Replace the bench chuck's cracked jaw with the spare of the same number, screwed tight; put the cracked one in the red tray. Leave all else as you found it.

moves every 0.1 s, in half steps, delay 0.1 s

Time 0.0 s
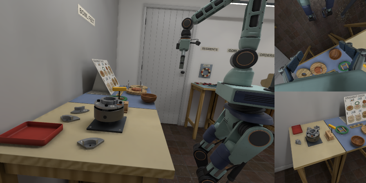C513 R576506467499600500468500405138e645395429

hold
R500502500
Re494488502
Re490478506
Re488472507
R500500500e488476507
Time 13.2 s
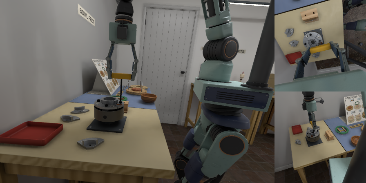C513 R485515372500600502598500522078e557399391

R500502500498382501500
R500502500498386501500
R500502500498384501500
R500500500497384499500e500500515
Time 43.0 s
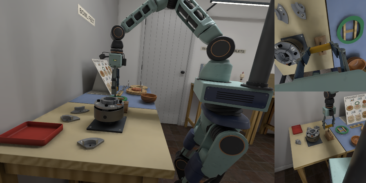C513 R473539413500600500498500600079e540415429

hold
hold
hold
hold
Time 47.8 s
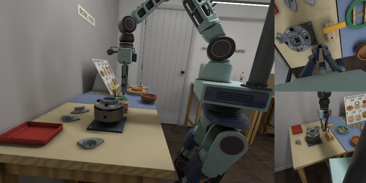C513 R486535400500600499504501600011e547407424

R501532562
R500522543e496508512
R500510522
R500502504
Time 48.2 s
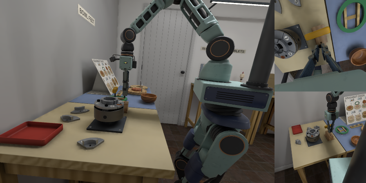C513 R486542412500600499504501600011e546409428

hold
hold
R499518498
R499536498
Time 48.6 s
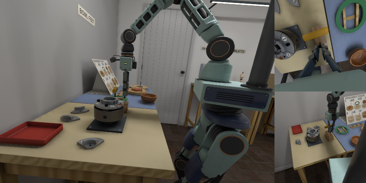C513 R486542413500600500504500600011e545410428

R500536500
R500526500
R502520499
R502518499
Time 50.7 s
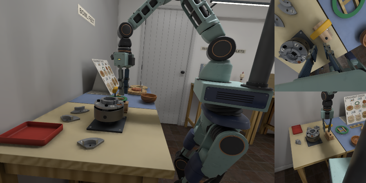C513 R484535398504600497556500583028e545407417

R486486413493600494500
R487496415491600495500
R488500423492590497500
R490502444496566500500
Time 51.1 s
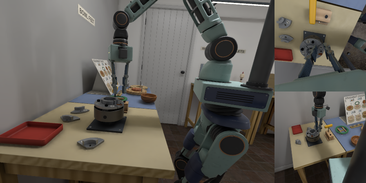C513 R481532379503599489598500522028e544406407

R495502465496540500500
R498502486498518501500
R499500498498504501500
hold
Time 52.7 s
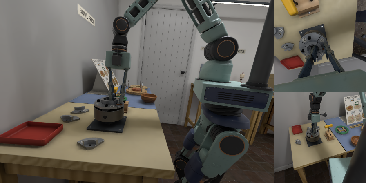C513 R480539373499599486600500495025e540409405

hold
hold
hold
hold
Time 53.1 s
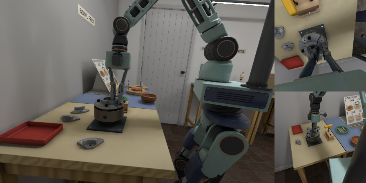C513 R480539373499599486600500495013e540409405

R500498500
R500486500
R500472500
R498454501
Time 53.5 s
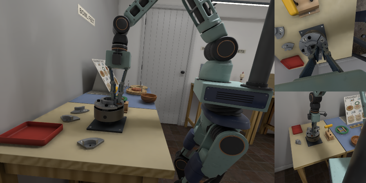C513 R480536373499599486600500495012e542408405

R492442497500504500500
R463450483500526500500
R432470465502550499500
R409494455501564497500
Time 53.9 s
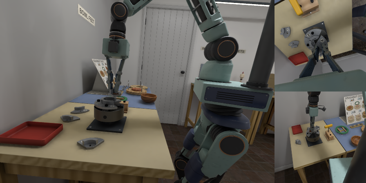C513 R473526370497599487597500476012e543407402

R403508453500570500500e451542442
R404514455499570503500
R406518454501570504500
R411534456501566502500
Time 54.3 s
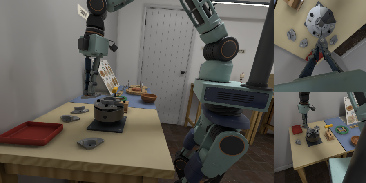C513 R452529360492599490572499431012e532418389

R414550457499564503500
R418558462499560503500
R420558463501560502500
R422556462501556502500
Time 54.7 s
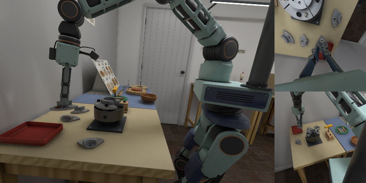C513 R434541351488599495533500406012e520438376

R426554465501552504500
R439550473500542504500
R458542482499530503500
R477524492499516503500
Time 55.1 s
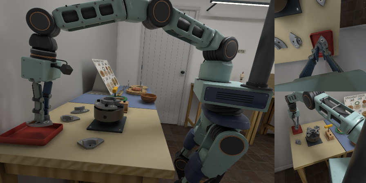C513 R421551344487599500502500400012e512465370

hold
hold
hold
R501514502
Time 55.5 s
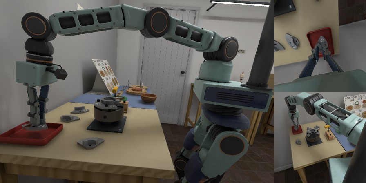C513 R420553344486599500500500400012e512467370

R500526504
R500530504
R498522501
R500518500
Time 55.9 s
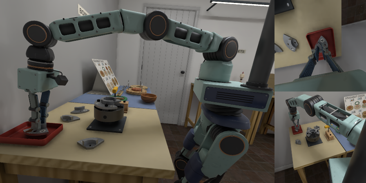C513 R420558344486599500500500400012e512470370

R500514500500502500500
R500506500
hold
hold
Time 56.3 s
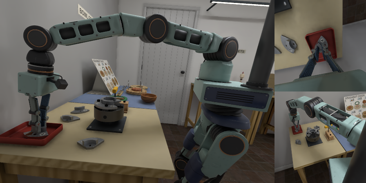C513 R420560344486599500499500400012e511472370

R501502502500500500515
hold
hold
hold
hold
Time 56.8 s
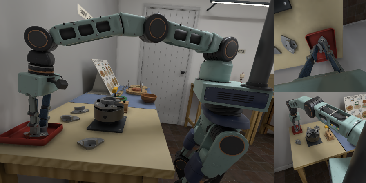C513 R420560345486599500499500400027e511471370

hold
R501490497
R502470499
R517460495499496498500
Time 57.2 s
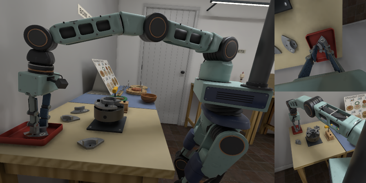C513 R420557344486599500499500400027e512469370

R549466489500492494500
R577478482500488494500
R595492479501486493500
R602502480503484490500
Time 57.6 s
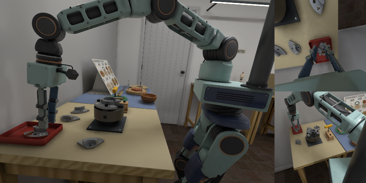C513 R435552341490599499507500400027e518448368

R600508481502484488500
R602510480502484488500
R601508479503484490500
R593506480501486491500
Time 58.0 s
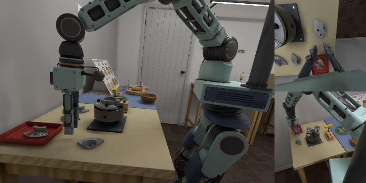C513 R457554337496600499519500402027e526435365

R570504487501490493500
R544504491501494493500
R519502494500496496500
hold
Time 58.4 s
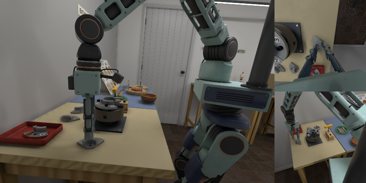C513 R467555334500600500525500403027e530431365

R501500502
hold
hold
R498510501500502500500
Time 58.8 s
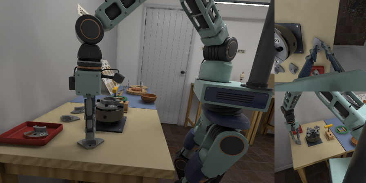C513 R468555334500600500525500403027e530431365

R497522499
R497524499
R499520498
R500518500
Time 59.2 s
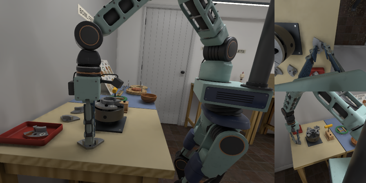C513 R467559334500600500524500403027e528434364

R500514500
R500508500
hold
hold
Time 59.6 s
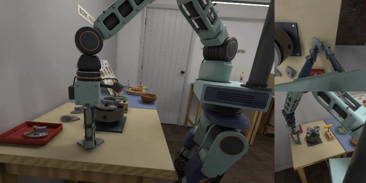C513 R467562334500600500524500403027e527435364

hold
R500500500500500500472
hold
hold
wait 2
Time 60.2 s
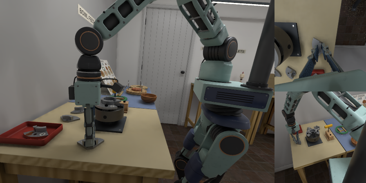C513 R467562334500600500524500403013e527435364

hold
hold
hold
R500492500
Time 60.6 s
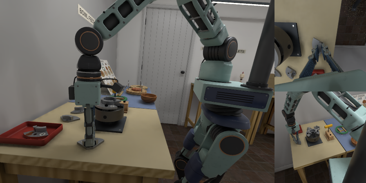C513 R467562334500600500524500403012e527435364

R501482502
R500460506500508500500
R504434516500522500500
R509414527500536500500
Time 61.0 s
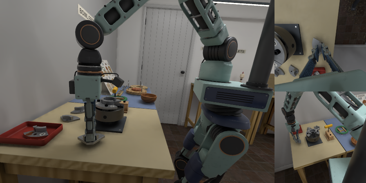C513 R467554336500600500517500401012e530429365

R515410537502550499500
R515412543502560499500
R516416545502566499500
R517434553502572499500e544456508
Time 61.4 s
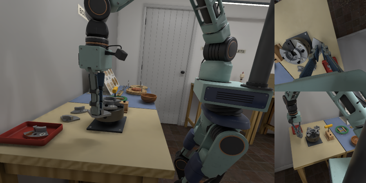C513 R471535345500600500474500403012e540416369

R521464563500584500500
R523488568500592500500
R522496571502594499500
R523498568502596499500
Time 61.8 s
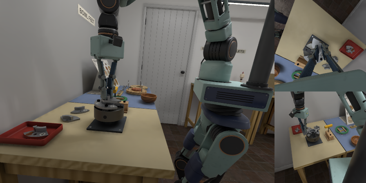C513 R475530359500600499420499440012e547410371

R523498568502594499500
R519504559502580499500
R513512542502560499500
R508512525502538499500
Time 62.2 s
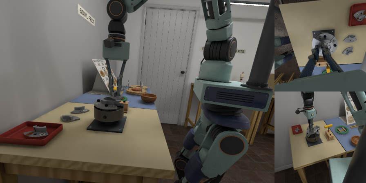C513 R480531372500600500400500496012e550408372

R504506509
R501500502500502500500
hold
hold
R502502499500500500500
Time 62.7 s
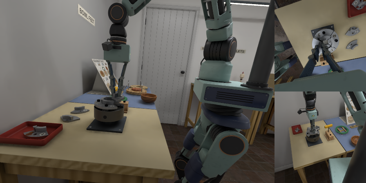C513 R480532373500600500400500503012e550408372

R502506499500502500500
R502512499
R500514500
R500518500
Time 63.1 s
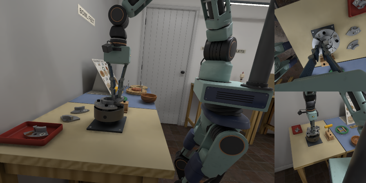C513 R480535373500600500400500504012e549409371

R500520500
R500520500
R500516500
R500510500
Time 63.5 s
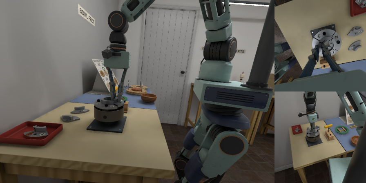C513 R480539373500600500400500504012e546411370

hold
R502500499
hold
R500502500499500498515
hold
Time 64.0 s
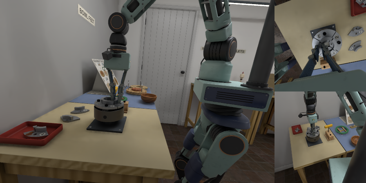C513 R480539373500600500400500504012e546411370

hold
R500500500
R500498500
R500480500
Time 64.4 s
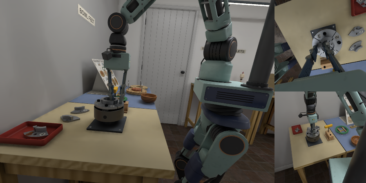C513 R480539373500600500400500504027e546411370

R500462506500494500500
R505458533500460500500
R509468561500422500500
R512484577500400500500
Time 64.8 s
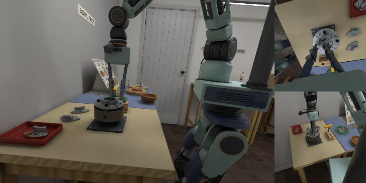C513 R481532377500600500401500483027e549406377

R511500582498392501500
R512518584500390500500e488494556
R512532584500392500500e482502552
R511548582500390500500
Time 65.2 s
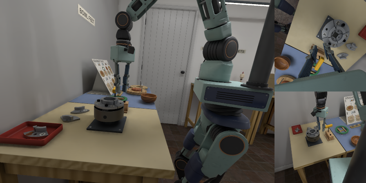C513 R484534395500600500444500417027e548404390

R510556578500396500500
R510550563500414500500
R507538545500438500500
R503518525500468500500
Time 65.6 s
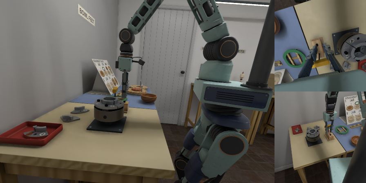C513 R486545411500600500510500401027e541408402

R501506508500488500500
hold
hold
R500510500
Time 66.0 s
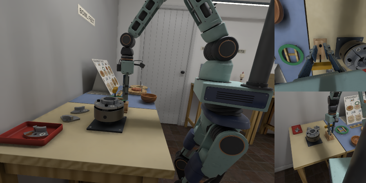C513 R486546413500600500520500402027e541408403

R502520499
R502522499
R500518500
R500512500
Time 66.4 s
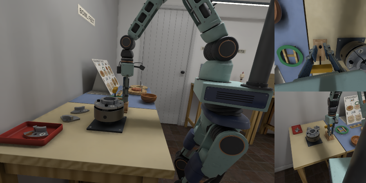C513 R486550413500600500520500402027e538410404

hold
hold
hold
R500500500500500500473
hold
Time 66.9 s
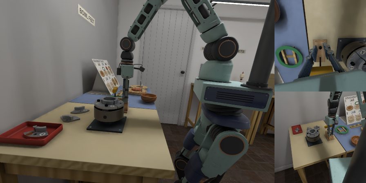C513 R486551413500600500520500402027e538410404

hold
hold
hold
R500500500
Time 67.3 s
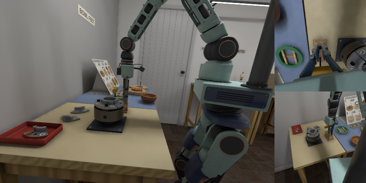C513 R486551413500600500520500402011e538410404

R500494500
R500486500
R500474500
R500460500
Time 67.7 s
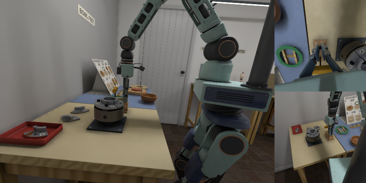C513 R486549413500600500520500402010e540409403

R500448485500504500500
R500442457500508500500
R499444434502512499500
R498454421502514499500
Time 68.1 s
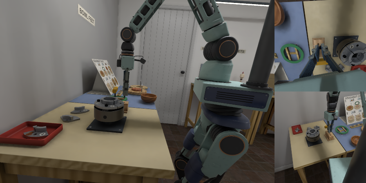C513 R486536404500600500515500401010e548403399

R499464416499514498500
R500466414499514498500
R499474416500514500500
R499488412500514500500
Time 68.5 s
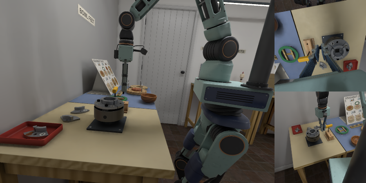C513 R486529388500600500505500400010e552401391

R499502423498512501500
R499508444498510501500
R500506468498506501500
R501502487
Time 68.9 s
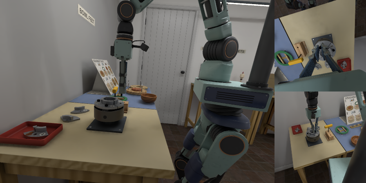C513 R486529373500600500497500400010e552403386

hold
hold
hold
R498508501
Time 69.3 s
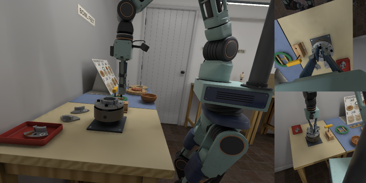C513 R486529372500600500496500400010e552402386

R496514501
R496520501
R498524501
R500524500
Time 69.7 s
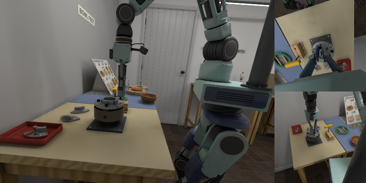C513 R486534373500600500496500400010e549404385

R500522500
R500520500
R500516500
R500510500
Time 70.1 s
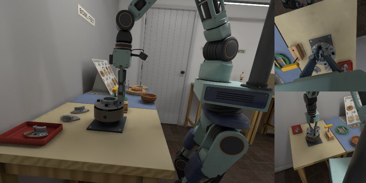C513 R486538372499600500496500400011e547406384

hold
hold
R501504502500500500540
R500504500500500500540
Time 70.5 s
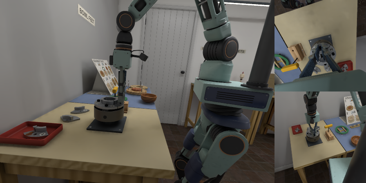C513 R486538373499600500497500400017e547406385

R500504500501500497540
R500500500499500498540
R500498500500500500540
R500498500501500502540
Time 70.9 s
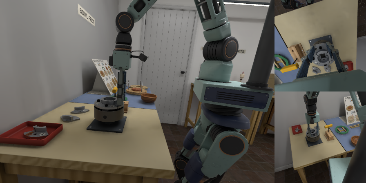C513 R486538373500600500497500400054e546406385

R500500500500500500540
R500500500500500500540
hold
hold
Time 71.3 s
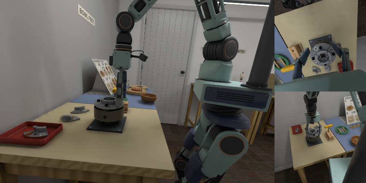C513 R486538373500600500497500400105e547406384

hold
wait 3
R500494500
R499480503
R494468517
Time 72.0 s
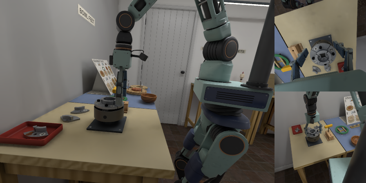C513 R486536373500600500497500400104e548405385

R487460542
R479464565500498500500
R472476580499496498500
R469488588499496498500e485506528
